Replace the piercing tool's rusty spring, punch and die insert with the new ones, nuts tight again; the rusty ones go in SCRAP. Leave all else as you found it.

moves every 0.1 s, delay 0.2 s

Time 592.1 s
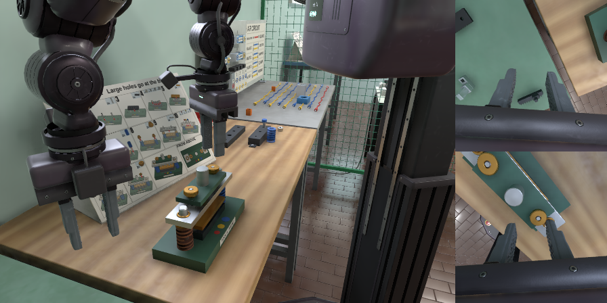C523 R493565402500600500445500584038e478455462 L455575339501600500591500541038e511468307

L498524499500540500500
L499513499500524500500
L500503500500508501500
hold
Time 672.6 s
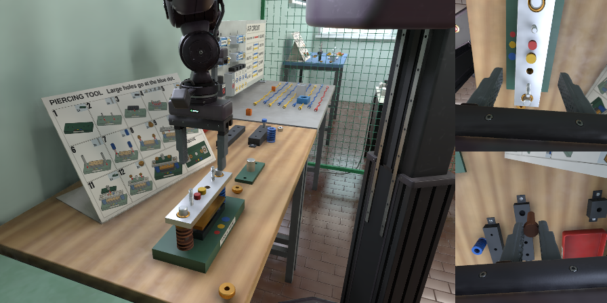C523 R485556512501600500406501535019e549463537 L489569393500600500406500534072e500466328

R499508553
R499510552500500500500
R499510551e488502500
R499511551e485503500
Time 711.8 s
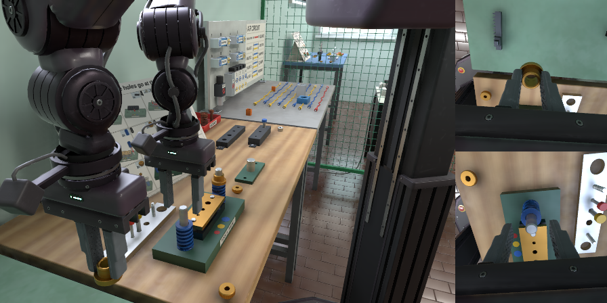C523 R481578373500600500406500534046e479472438 L465574328500600500406500535023e519462298

R508490545 L516486545
R509496553e492492543 L519486550
R510500554e495493545 L519486550e486498516
R510503553e499496545 L519487549e483497517
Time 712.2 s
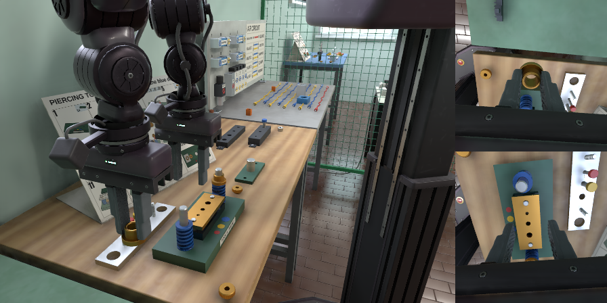C523 R484573391499600500406500534042e475468455 L471568346500600500406500535023e516461300

R510505552e502497545 L519489548e483500521
R510508551e505499545 L518494544e484504522
R510510552e509500545 L514500535e485506520
R509513551e512502543 L509503523
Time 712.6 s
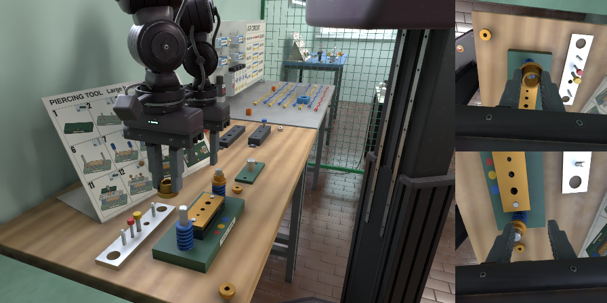C523 R488575411500600500406500534042e475466470 L478564364500600500406500535023e511460306

R509518548e516509545 L505502510
R508522540e519517540
R506524528e517520529 L501499499
R504519515e512518516
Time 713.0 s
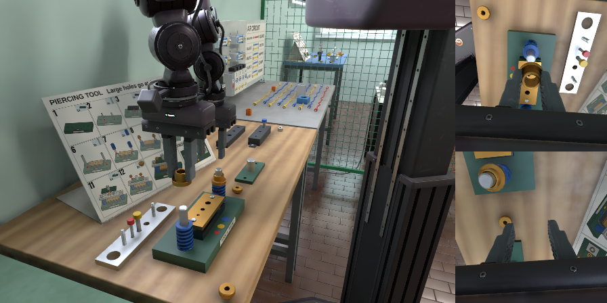C523 R491582433500600500406500534042e480468491 L481565373500600500406500535023e507463312

R502508505e505509506
hold
hold
hold
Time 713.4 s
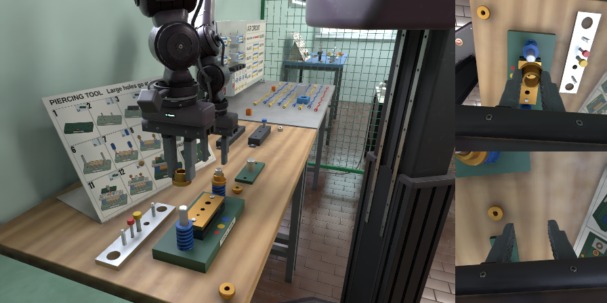C523 R492588439500600500406500534042e486475499 L481565373500600500406500535023e507463312

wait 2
R501500499 L501499499
hold
R501499499
hold
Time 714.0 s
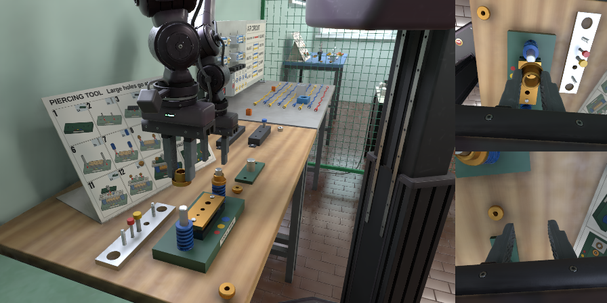C523 R492588439500600500406500534042e486475499 L481565373500600500406500535023e507462312

hold
L502510499
L502521499
L501525500
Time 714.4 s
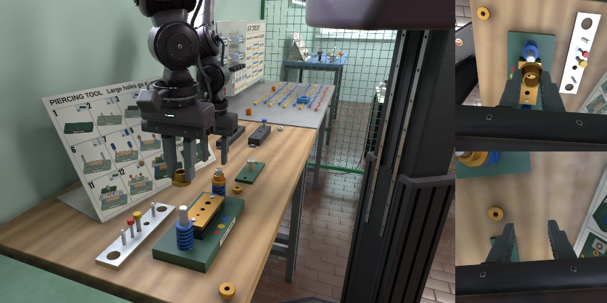C523 R492588439500600500406500534042e486475499 L481566373500600500406500535023e507462312

L501523500
L502516499
L501508500
L501504500
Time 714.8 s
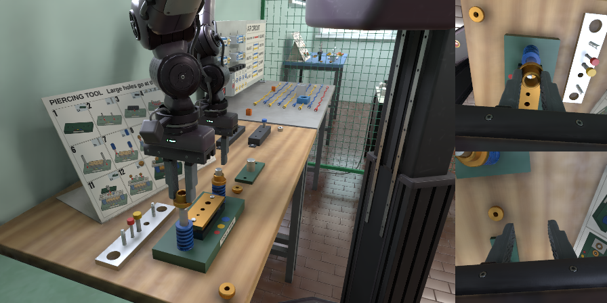C523 R492588439500600500406500534042e486475499 L481576372500600500406500535023e507469314

L501503499
L501502499
hold
hold
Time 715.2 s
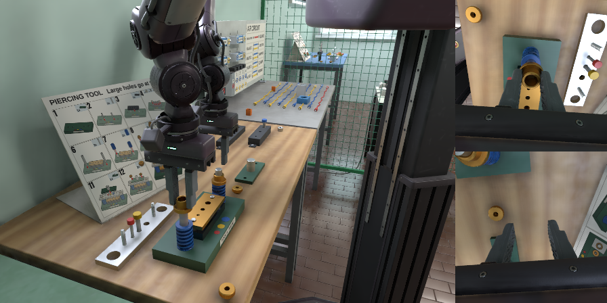C523 R492588439500600500406500534042e486475499 L481579372500600500406500535023e507470314

L502499500
L502501500
L501511500
L501520500
L501517499e498508507
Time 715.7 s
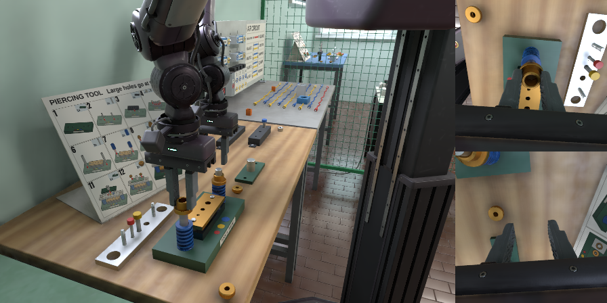C523 R492588439500600500406500534042e486475499 L481580372500600500406500535023e507471314

L501510499
L501504500
hold
hold
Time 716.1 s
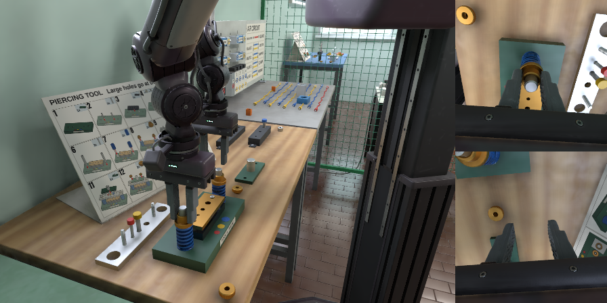C523 R492588439500600500406500534042e486475499 L481586372500600500406500535023e506474317

hold
L501501500500500500515
hold
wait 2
L501499499
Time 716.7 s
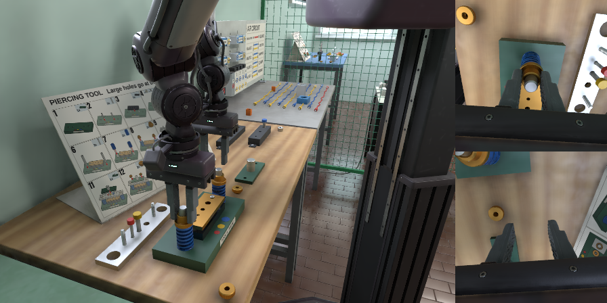C523 R492588439500600500406500534042e486475499 L481586372500600500406500535024e506474317

hold
L501495500
L501489500
L501483500
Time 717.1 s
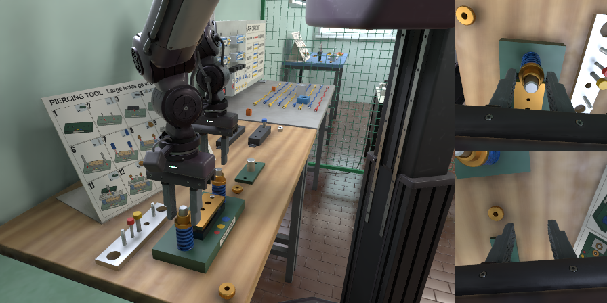C523 R492588439500600500406500534042e486475499 L481587372500600500406500535038e506474317

L502477499
L504480505500500500532
L507490515
L511503527
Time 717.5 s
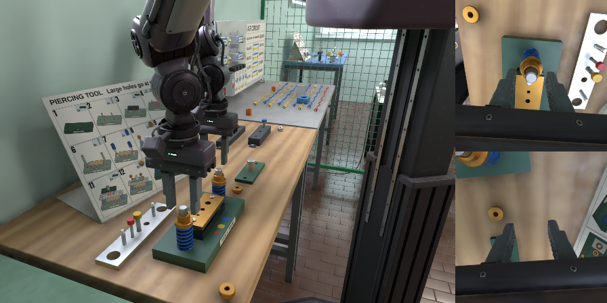C523 R492588439500600500406500534042e486475499 L481580372500600500406500535038e507471315

L514513537
L515519538e490518532
L512520530e493515528
L508515518
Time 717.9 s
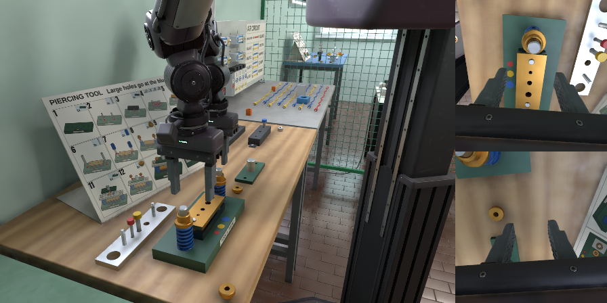C523 R492588439500600500406500534042e486475499 L485580383500600500406500535068e503474322

L504506506
hold
hold
hold
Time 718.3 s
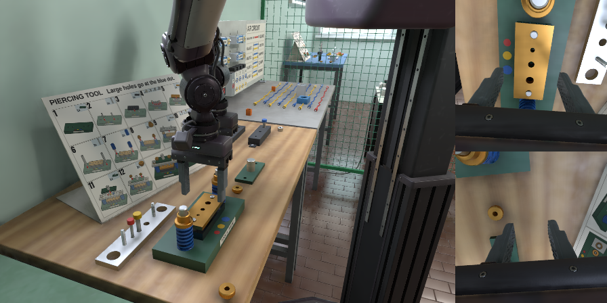C523 R492588439500600500406500534042e486475499 L489587393500600500406500535070e502479331

hold
L501511500
L501522500
L501526499
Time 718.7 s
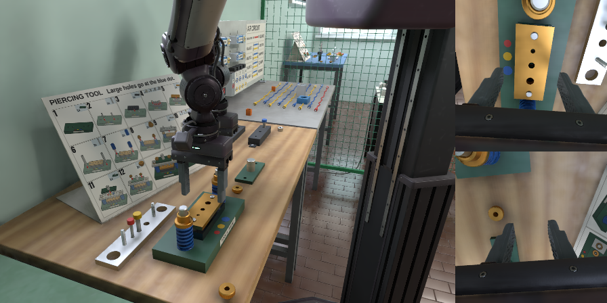C523 R492588439500600500406500534042e486475499 L488587393500600500406500535070e502480331

L501525499
L502520499
L501512500501500500460
L501506499500500500460
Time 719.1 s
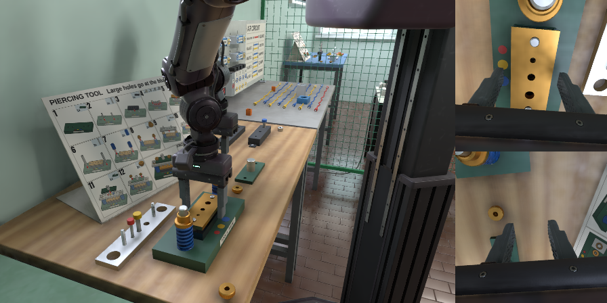C523 R492588439500600500406500534042e486475499 L489597392500600500406500535070e503485334

L501502499500500500460
L501499500
hold
L501499499500500501460
